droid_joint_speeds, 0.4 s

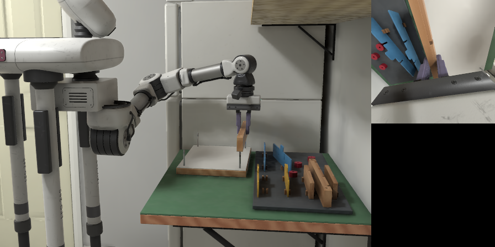R joints -84 108 72 103 68 103 69, 638 224 1001, 0 0 -100, -100 5 0, 18. Torso joints 535. Base. Camera 654 -1289 1303, -14 97 -18, 99 14 -1

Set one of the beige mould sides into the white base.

[0.01, -0.02, 0.03, 0.00, 0.01, 0.00, 0.00, 1.00, 0.000, 0.000, 0.000, 0.000]
